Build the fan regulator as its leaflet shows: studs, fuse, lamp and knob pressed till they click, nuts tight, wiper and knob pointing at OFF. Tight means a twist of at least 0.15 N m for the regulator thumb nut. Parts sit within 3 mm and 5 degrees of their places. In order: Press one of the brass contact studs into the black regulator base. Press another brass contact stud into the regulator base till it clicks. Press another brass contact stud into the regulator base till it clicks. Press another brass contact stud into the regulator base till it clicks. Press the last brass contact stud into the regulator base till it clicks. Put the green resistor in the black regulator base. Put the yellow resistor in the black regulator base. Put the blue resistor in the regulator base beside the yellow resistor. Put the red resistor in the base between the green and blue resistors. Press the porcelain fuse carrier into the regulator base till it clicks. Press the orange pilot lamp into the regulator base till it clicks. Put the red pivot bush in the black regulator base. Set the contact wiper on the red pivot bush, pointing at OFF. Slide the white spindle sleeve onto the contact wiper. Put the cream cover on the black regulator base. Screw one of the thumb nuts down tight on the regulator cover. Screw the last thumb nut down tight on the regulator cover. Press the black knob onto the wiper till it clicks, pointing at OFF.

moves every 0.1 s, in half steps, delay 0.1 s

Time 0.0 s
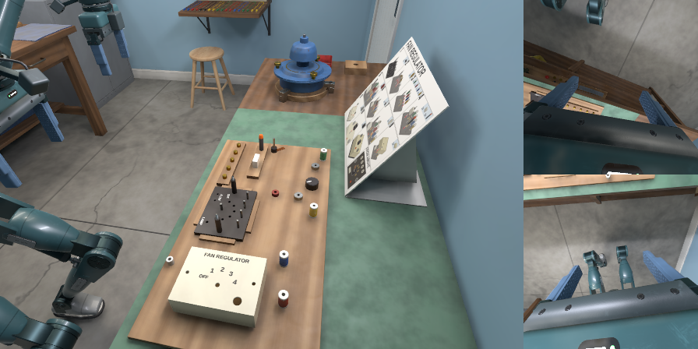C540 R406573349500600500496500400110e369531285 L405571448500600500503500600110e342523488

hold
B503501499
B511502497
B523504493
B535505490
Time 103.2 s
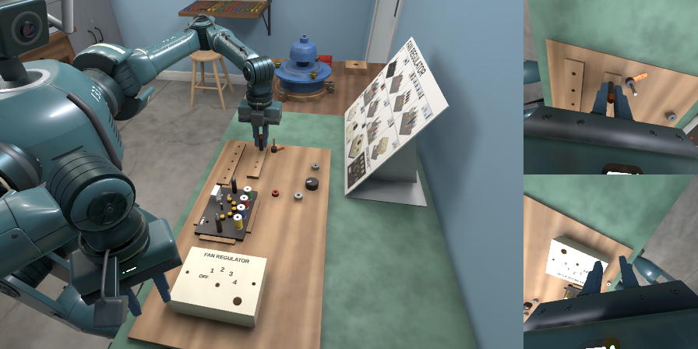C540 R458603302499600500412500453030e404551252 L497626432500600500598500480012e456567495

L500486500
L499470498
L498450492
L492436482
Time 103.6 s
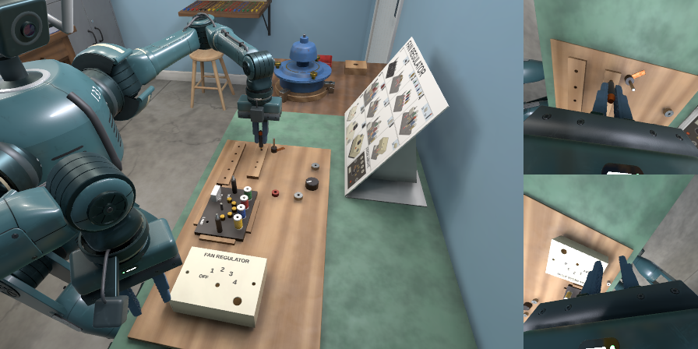C540 R458603302499600500412500453030e404551252 L497623432500600500598500480012e456566495

L482436458
L470448434
L462466418e538464454
L461480412
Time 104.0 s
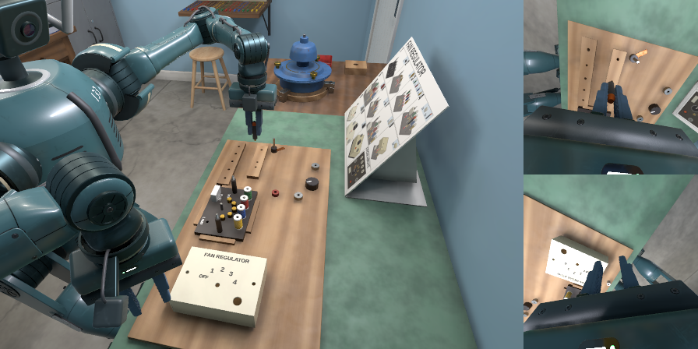C540 R458603302499600500412500453030e404551252 L493610422500600500598500480012e460561491

L458494411
L457504409
L459510408
L460514410e540480424
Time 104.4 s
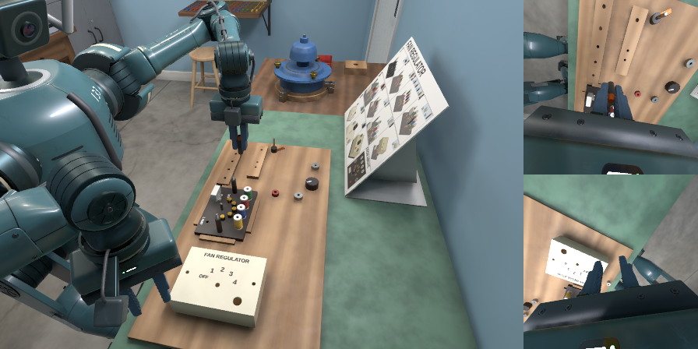C540 R458603302499600500412500453030e404551252 L485609405500600500598500480012e469555478

L458518411e535480421
L458520411e533488413
L461526412e529496410
L461528414498500501500e525500410
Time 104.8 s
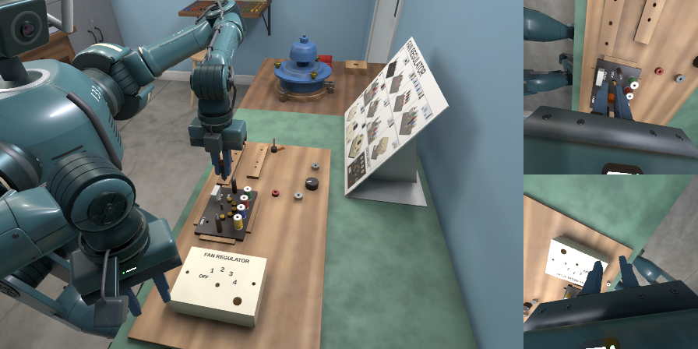C540 R458603302499600500412500453030e404551252 L475613383500600501598500480012e478551460

L464530423e519506416
L470528434e512506429
L479526454
L486522471
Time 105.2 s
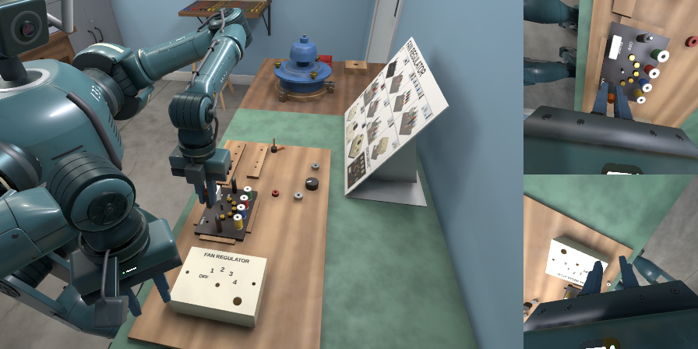C540 R458603302499600500412500453030e404551252 L468619367500600500598500480012e482552442

L493512485
hold
L500500500
hold
hold
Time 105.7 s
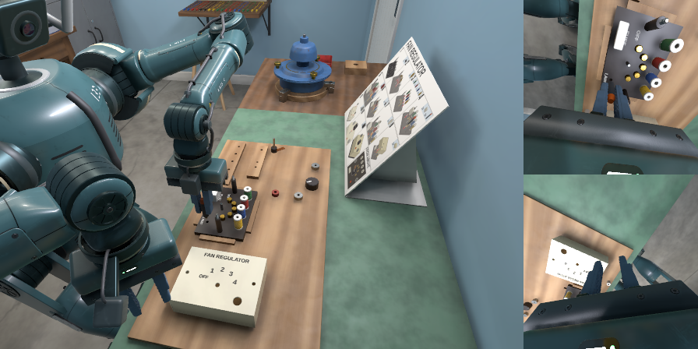C540 R458603302499600500412500453030e404551252 L467622365501600500598499480012e482553437

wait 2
L500510500
L500520500
L500520500
L500514500
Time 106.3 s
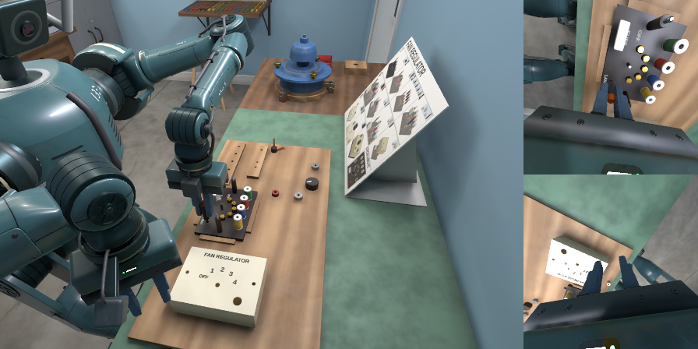C540 R458603302499600500412500453030e404551252 L467624365500600500598500480012e483554437

L500512500
L500512500
L500512500
L500514500
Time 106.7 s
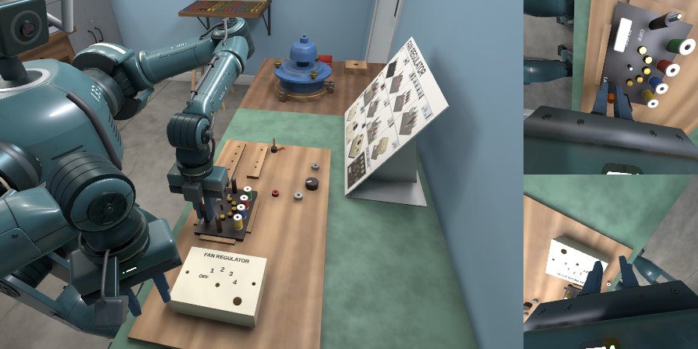C540 R458603302499600500412500453030e404551252 L467626365501600500598499480012e483556436

L500518500
L500524500501500502500
L500526500
hold
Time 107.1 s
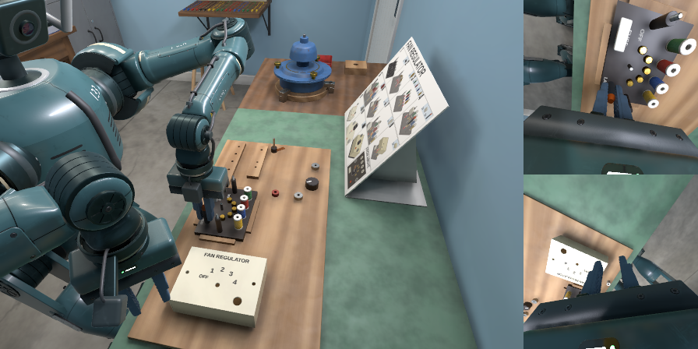C540 R458603303500600500412500453030e404551252 L467627365501600500598499480012e483556436

L500516500
L500508500
L500502500
L500498500
hold
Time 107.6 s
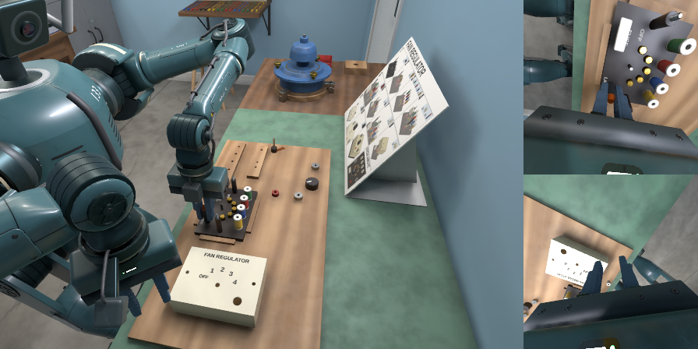C540 R458603302499600500412500453030e403551252 L467627365501600500598500480012e483556436

hold
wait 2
L500500500500500500510
hold
hold
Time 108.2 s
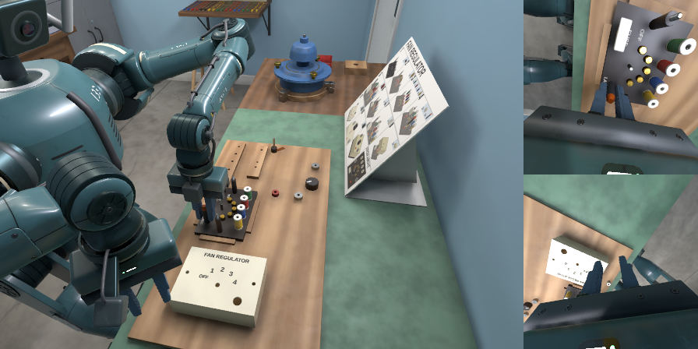C540 R458603302499600500412500453030e403551252 L467627365500600500598500480021e483556436

hold
L500498500
L501482502
L503462501500500500510e494478506
L502438499e488462508
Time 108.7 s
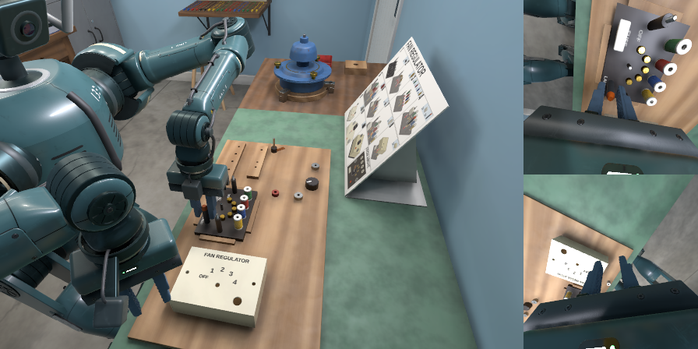C540 R458603302499600500412500453030e404551252 L467624365500600500598500480022e483555437

L505420503
L528420516
L555434532
L576464545
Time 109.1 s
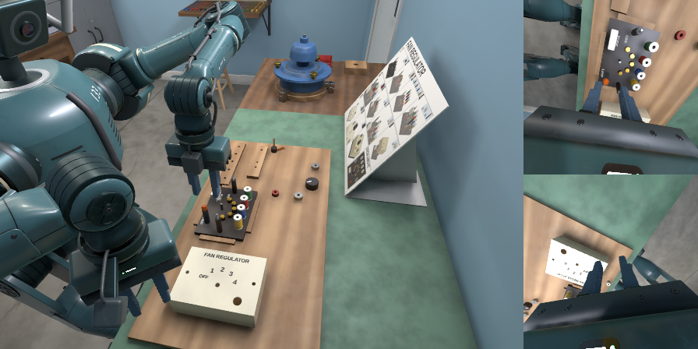C540 R458603302499600500412500453030e403551252 L471608367500600500598500480032e481548440

L588492551
L593518554e499522549
L591532554e499526542
L584544550e501532535
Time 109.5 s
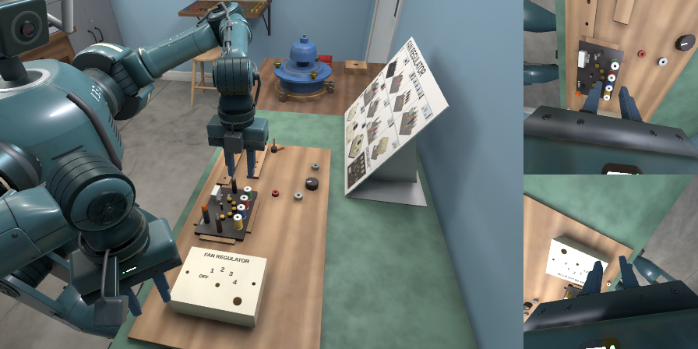C540 R458603302500600500412500453030e403551252 L490607378499600500598501480032e480551451

L578556544e503536528
L560568535e506538517
L542572524e506536511
L521562512
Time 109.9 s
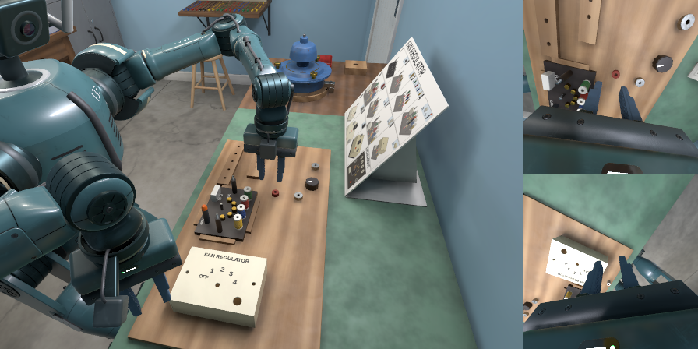C540 R458603302500600500412500453030e403551252 L504620387499600500598501480032e481558457

L506544504
L500522500
hold
L499500498
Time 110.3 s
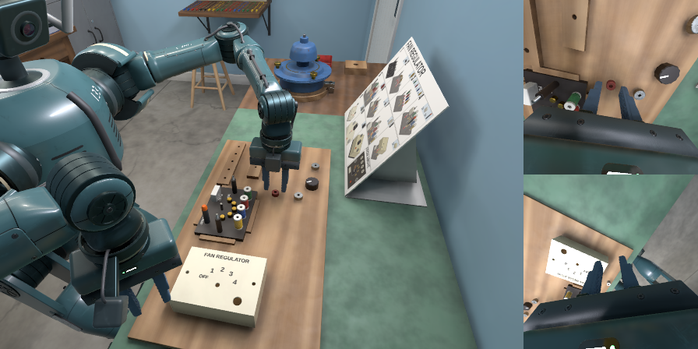C540 R458603302499600500412500453030e403551252 L506628388500600500598500480032e481563458

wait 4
L500510500500502500500
L499518498
L499522498
L500520500
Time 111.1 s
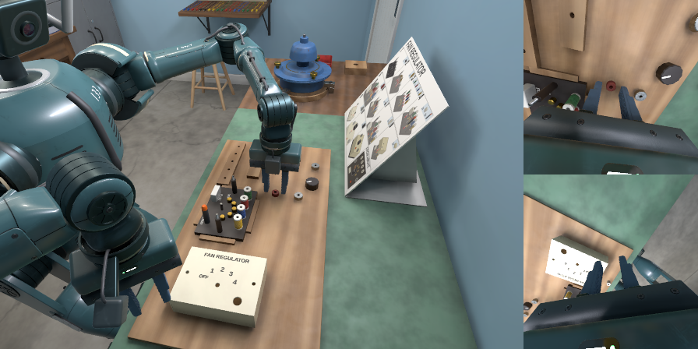C540 R458603302499600500412500453030e404551252 L506630388500600500598500479032e482564458

hold
L500504500
hold
L500500500500500500483
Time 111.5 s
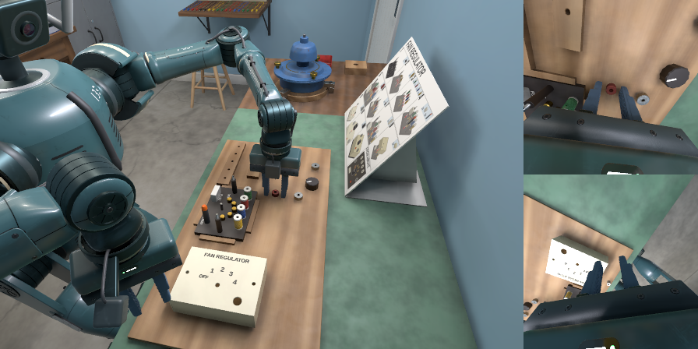C540 R458603302499600500412500453030e404551252 L506632388500600500598500479032e482566458

hold
hold
hold
L500492500
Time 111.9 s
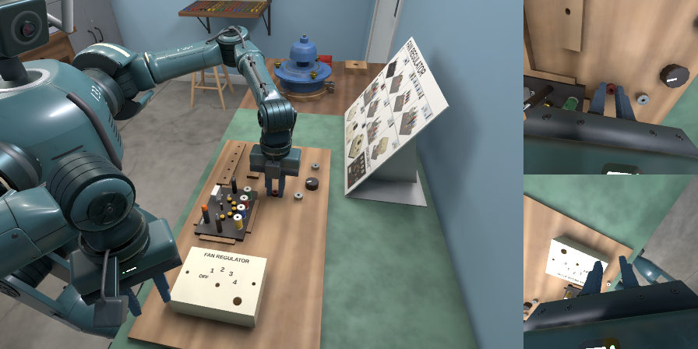C540 R458603302499600500412500453030e404551252 L506632387500600500598500479018e482566458

L498478501
L491460497
L479446492e494468500
L458444482
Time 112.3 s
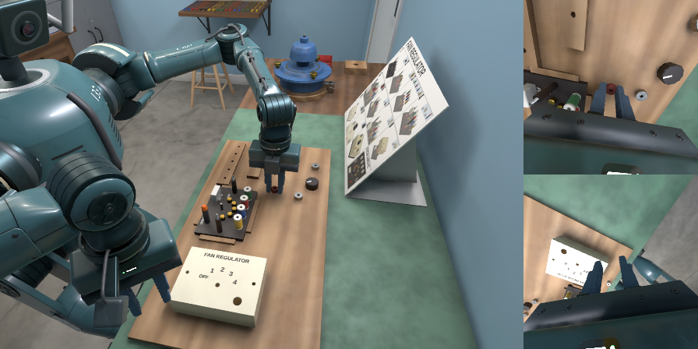C540 R458603302499600500412500453030e404551252 L505628387500600500598500479017e481564458

L434452473
L419468466
L412486464
L415504465e505486469
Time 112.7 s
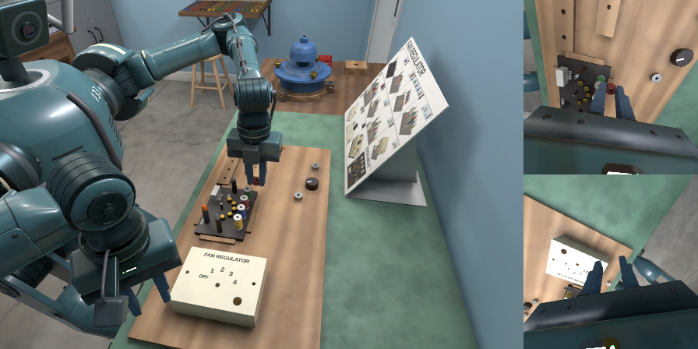C540 R458603302499600500412500453030e404551252 L495618383500600500598500479017e481557456

L426514467e505488471
L443520474
L463522483499500503500
L480518492
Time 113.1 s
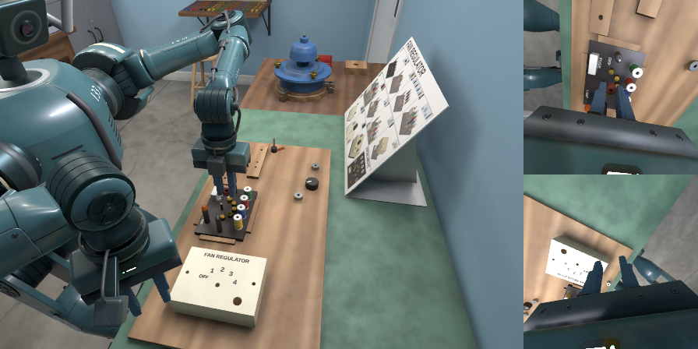C540 R458603302499600500412500453030e404551252 L477620375500600500598500480017e482555449

hold
L498502501
hold
hold
hold
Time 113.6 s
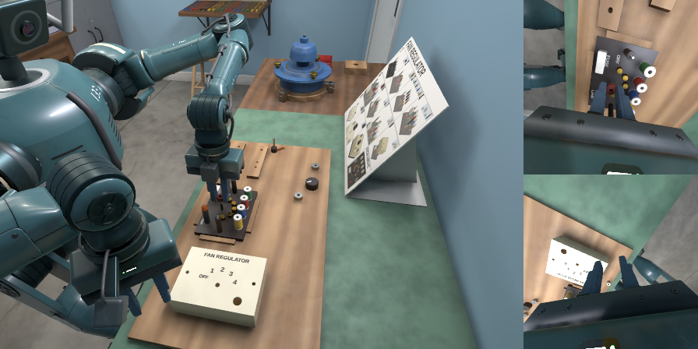C540 R458603302499600500412500453030e404551252 L475622374500600500598500479017e482556448

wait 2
L501510497
L501518496
L499518496
L499512498
L500512500
